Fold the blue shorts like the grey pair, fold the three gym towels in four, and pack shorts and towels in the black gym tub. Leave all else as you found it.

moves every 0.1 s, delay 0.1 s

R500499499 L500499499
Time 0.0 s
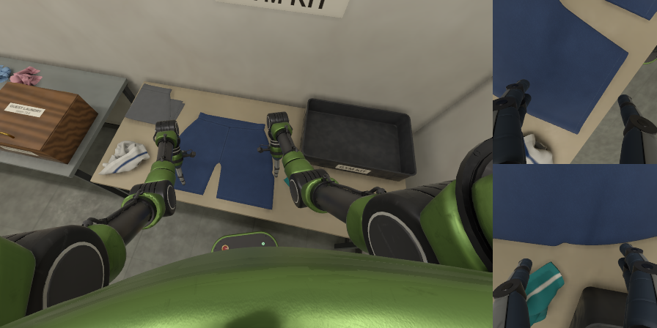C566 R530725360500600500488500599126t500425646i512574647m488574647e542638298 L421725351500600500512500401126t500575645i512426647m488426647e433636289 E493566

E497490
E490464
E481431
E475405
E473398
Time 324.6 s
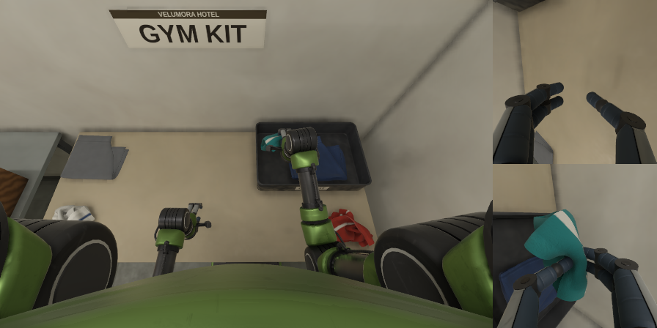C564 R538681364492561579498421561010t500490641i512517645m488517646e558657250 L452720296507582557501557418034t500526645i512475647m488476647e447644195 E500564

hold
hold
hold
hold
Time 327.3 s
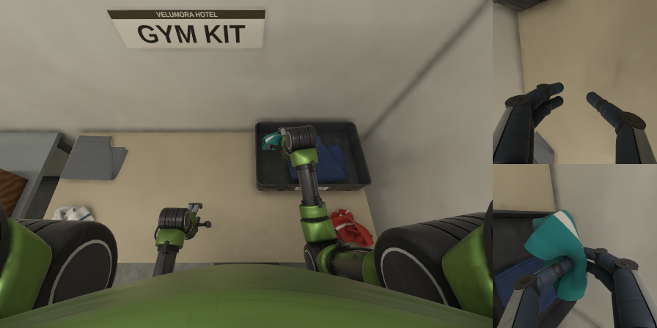C564 R533685368493562579499421562010t500490641i512517645m488517646e550660253 L446722298507582557500557418034t500526645i512475647m488476647e439646197 E500564

R501506514
R501507516499501501500
R501509517
R502510518498500501500
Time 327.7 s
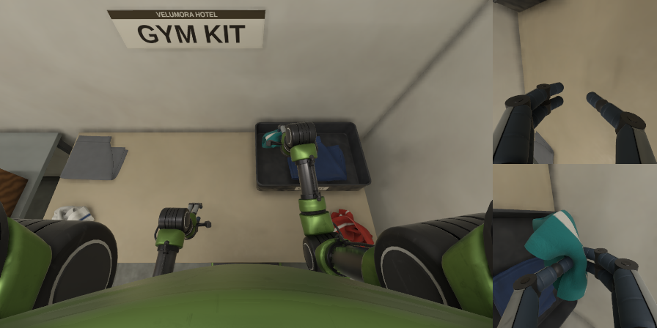C564 R533688373492562578500422562010t500490641i512517645m488517646e550660257 L446722298507582557500557418034t500526645i512475647m488476647e439646197 E500564

R502512518
R502512520
R501514520499500501500
R501514520498500501500
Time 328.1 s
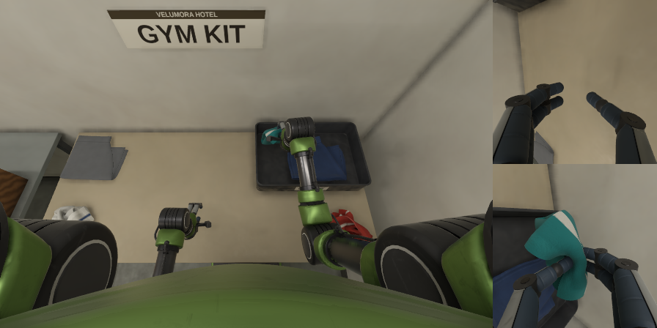C564 R534691379492564577500423564010t500490641i512517645m488517646e549659264 L446722298507582557500557418034t500526645i512475647m488476647e440646197 E500564

R501515520
R501515520498501500500
R500516520497501500500
R500516521496501500500
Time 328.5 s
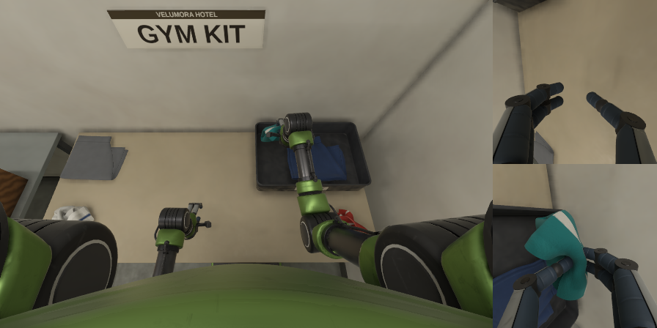C564 R534697387491565575500424565010t500490641i512517645m488517646e549657271 L446722298507582557500557418034t500526645i512475647m488476647e439646197 E500564

R500517521
R501518521497500501500
R501519520497500501500
R501519518496500501500
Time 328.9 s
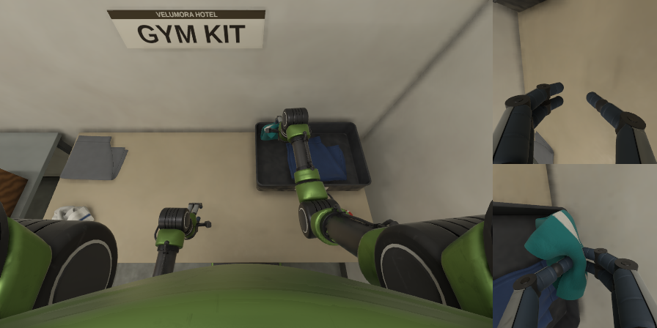C564 R534704395491568573500427568010t500490641i512517645m488517646e548654280 L446722298507582557500557418034t500526645i512475647m488476647e440646197 E500564

R500520515496501500500
R500521511496501500500
R499522507496501500500
R500522502495500500500
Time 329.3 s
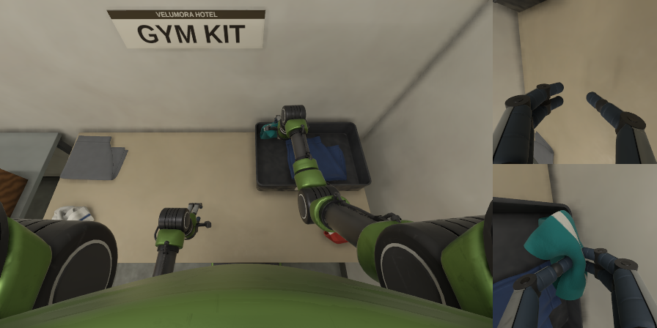C564 R534711400491571569500430572010t500489642i512516645m488517646e547650289 L446722298507582557500557418034t500526645i512475647m488476647e439646197 E500564

R500523497494500500500
R500524493493500501500
R500524491493501501500
R500522489493501501500t500523487
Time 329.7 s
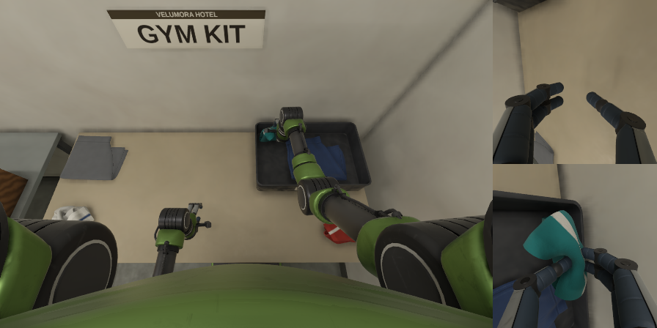C564 R534720400491576565500435576010t500489642i512516645m488517646e547647294 L446722298507582557500557418034t500526645i512475647m488476647e440646197 E500564

R500521487493501500500i500478491
R500519484492500500500
R500518481492500500500
R500516478491500500500
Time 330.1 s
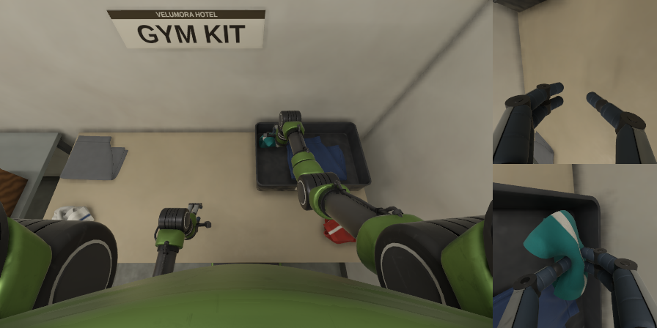C564 R534727397491580559500441581010t500489642i512516645m488516646e547645296 L446722298507582557500557418034t500526645i512475647m488476647e439646197 E500564

R501516477491500500500
R501515476491500500500
R501515477491500500500
R500514477492501500500
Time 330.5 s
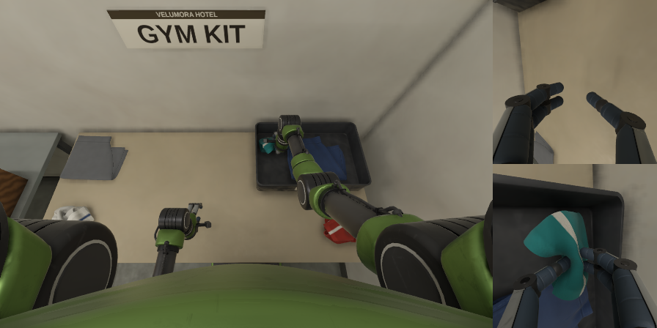C564 R534733389491586550500450587010t500488643i512515645m488516645e547646296 L446722298507582557500557418034t500526645i512475647m488476647e439646197 E500564

R500514477491501500500
R500513476491500500500
R500512477491500500500
R500511476492500500500
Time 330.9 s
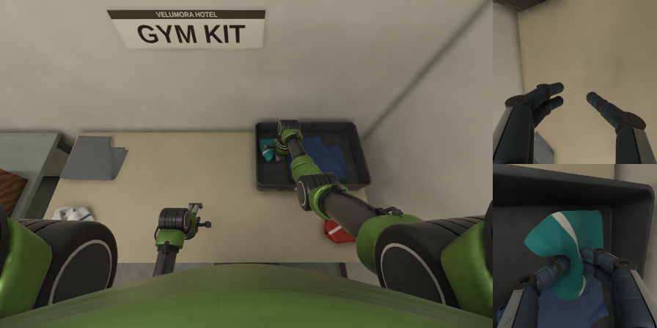C564 R534739381492591541500459591010t500488643i512515645m488515645e547646296 L446722298507582557500557418034t500526645i512475647m488476647e439646197 E500564

R500510475492500500500t500525486
R500508473493500500500
R500507472493500500500
R500506469494500500500i500479491
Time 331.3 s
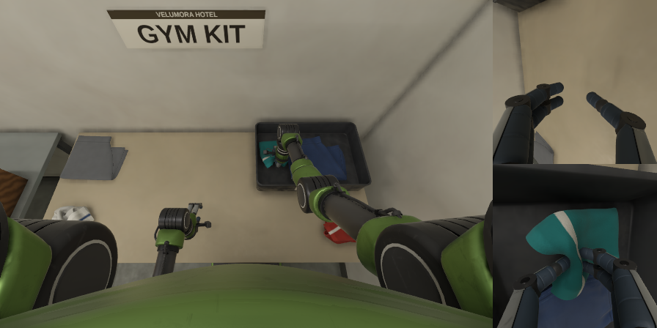C564 R534743373491594532500468595010t500488643i512515645m488515645e547647294 L446722298507582557500557418034t500526645i512475647m488476647e440646197 E500564

R500504470495500500500
R500503471496500500500m500478491
R500503475496501500500t500526485
R501503481496501500500
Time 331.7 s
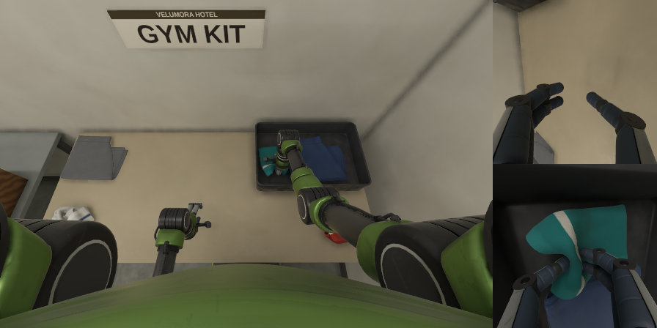C564 R534744364491596527499473596010t500487643i512514645m488515645e547651287 L446722298507582557500557418034t500526645i512475647m488476647e440646197 E500564

R501504487
R501505492497500500500
R500506496497500500500i500479491
R500507499497500500500
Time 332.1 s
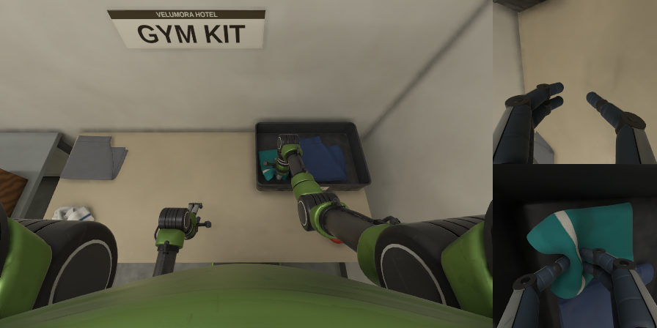C564 R534746358492597523500477597010t500487643i512514645m488514645e547652284 L446722298507582557500557418034t500526645i512475647m488476647e439647197 E500564

R500508500497500500500
R500508500
R500507500498500500500
R500504500
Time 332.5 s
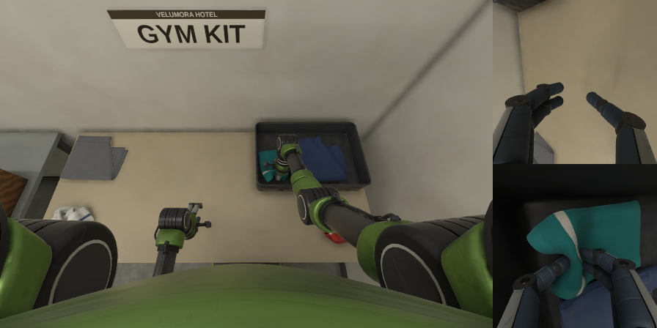C564 R534749358492598520500480598010t500487643i512514645m488514645e547650288 L446722298507582557500557418034t500526645i512475647m488476647e440646197 E500564

hold
hold
hold
R501503501498500499500
R501507503496501499500
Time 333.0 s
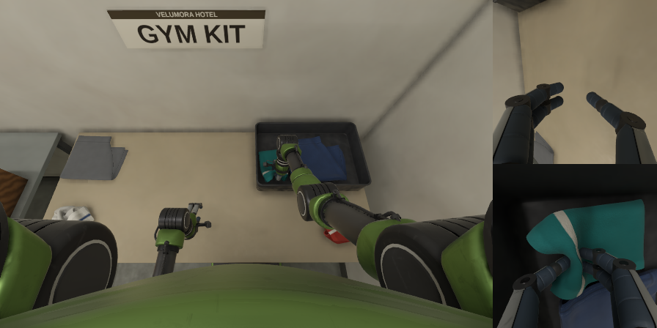C564 R534750358492598519500481598010t500487643i512514645m488514645e547649290 L446722298507582557500557418034t500526645i512475647m488476647e440646197 E500564

R501510505495501498500
R501510504495501498500
hold
hold
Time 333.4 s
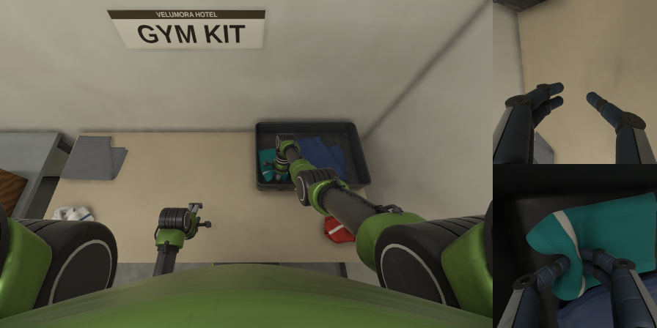C564 R534754359494599515500485599010t500487643i512514645m488514645e545642301 L446722299507582557500557418034t500526645i512475647m488476647e439646197 E500564

R500500497
hold
hold
R500500498500500500500t500526485m500479491
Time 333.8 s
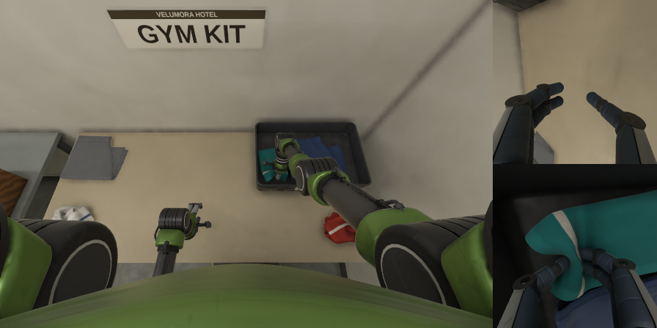C564 R535754359494599514500486599010t500487643i512514645m488514645e545639305 L446722298507582557500557418034t500526645i512475647m488476647e440646197 E500564

Rt500515491i500489495m500488495
Rt500494500i500507501m500507501
Rt500479502i500520502m500520502
Rt500476502i500522501m500522501
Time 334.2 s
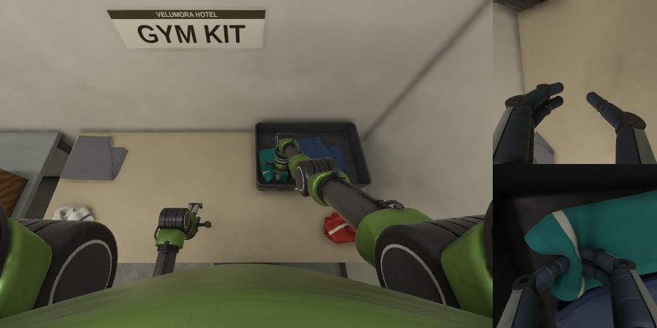C564 R534754360494599514500486599013t500485643i512515645m488515645e545640304 L446722298507582557500557418034t500526645i512475647m488476647e440646197 E500564

Rt500477501i500521500m500520500
Rt500484500i500510500m500515500
Rt500489500i500502500m500504500
Rt500498500m500499500
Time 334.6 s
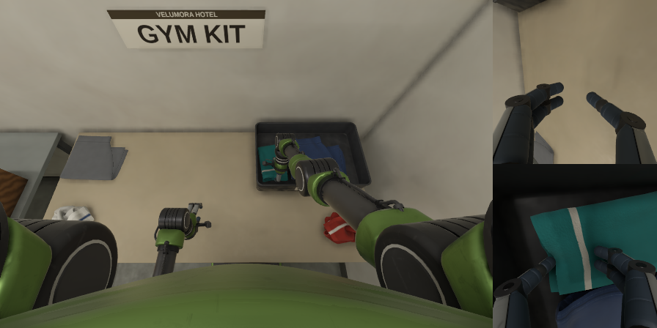C564 R534754359494599514500486599061t500460645i512538646m488538646e545640304 L446722298507582557500557418034t500526645i512475647m488476647e440646197 E500564

Rt500516498i500490499m500487499
Rt500531494i500481497m500479497
Rt500537489i500475494m500474494
Rt500525492i500480495m500480495
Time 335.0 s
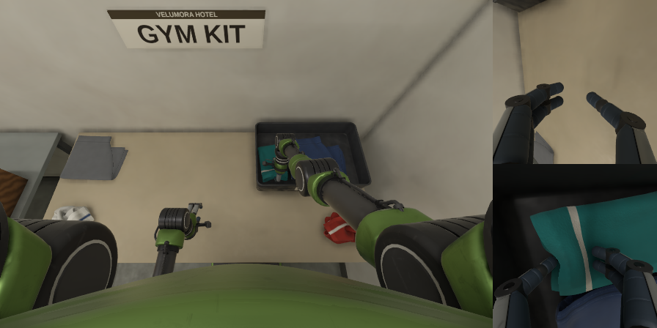C564 R534754359494599514500486599052t500464644i512533646m488534646e545640304 L446722298507582557500557418034t500526645i512475647m488476647e440646197 E500564

Rt500510498i500488498m500488498
Rt500499504i500496501m500496501
Rt500496505i500499502m500499502
Rt500496503i500500501m500500501
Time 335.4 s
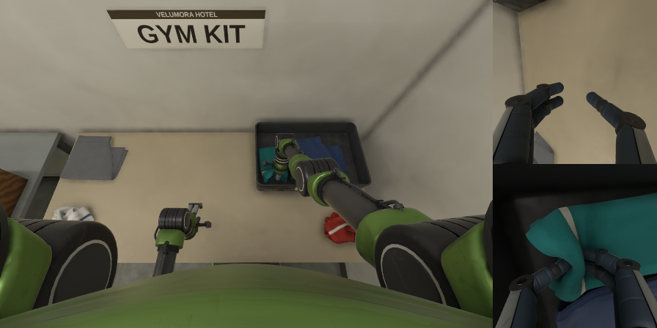C564 R534754359494599514500486599010t500488640i512516644m488516644e545640304 L446722298507582557500557418034t500526645i512475647m488476647e439646197 E500564

Rt500497502i500500501m500500501
Rt500497502m500500501
Rt500497502i500501501m500501501
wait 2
R500495500502500500500
R500488499505500500500
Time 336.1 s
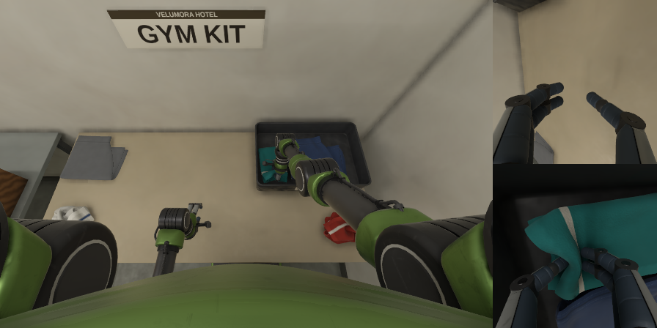C564 R534754359494599514500486599017t500482644i512517646m488517646e545640304 L446722298507582557500557418034t500526645i512475647m488476647e440646197 E500564

R501478497509499501500t500499501m500501501
R501468495512499501500
R504460493514499501500
R507456492515500500500
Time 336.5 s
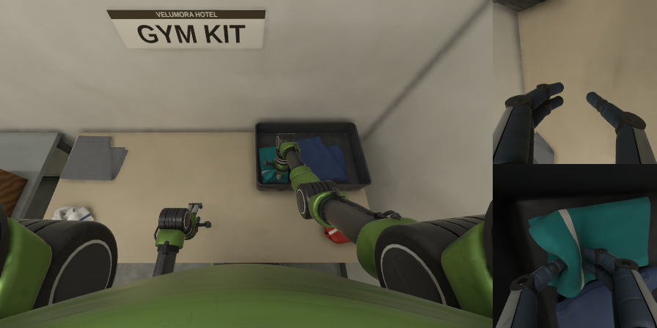C564 R535748359494597521500478598019t500481645i512517646m488518646e547650288 L446722298507582557500557418034t500526645i512475647m488476647e440646196 E500564

R512455491516500500500t500492500i500508501m500508500
R515456490516500500500t500484500i500517501m500516500
R518459489516500500500t500483500i500517501m500517500
R520463487514500500500i500512500
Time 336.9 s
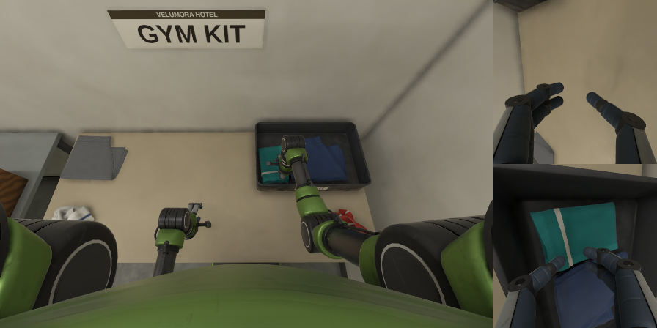C564 R537735358493593536500464593026t500477646i512521646m488521647e549658268 L446722298507582557500557418034t500526645i512475647m488476647e440646197 E500564

R523466486512500500500
R526468485511500500500m500502500
R530470483510500500500
R533472482510500500500
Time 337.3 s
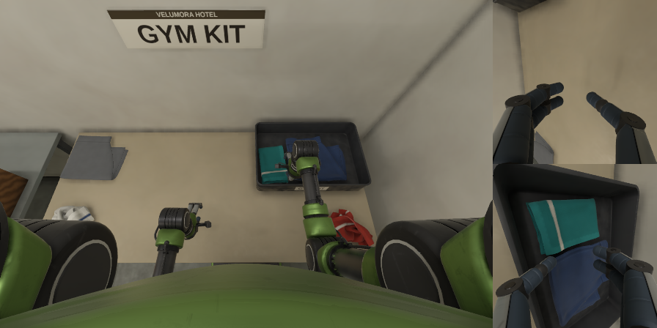C564 R544722354493586551500449586055t500463646i512535647m488535647e551660253 L446722299507582557500557418034t500526645i512475647m488476647e439647197 E500564

R534476481509500500500
R532480482508500500500
R527485484506500500500
R520489488505500499500
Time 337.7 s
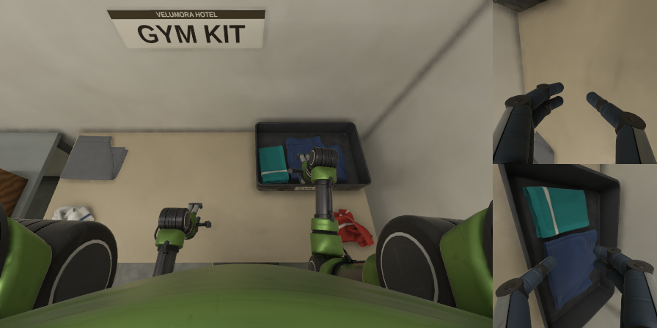C564 R556712347493579561500439579055t500463646i512536647m488535647e551660242 L446722299507582557500557418034t500526645i512475647m488476647e439647197 E500564

R512494493
hold
hold
hold
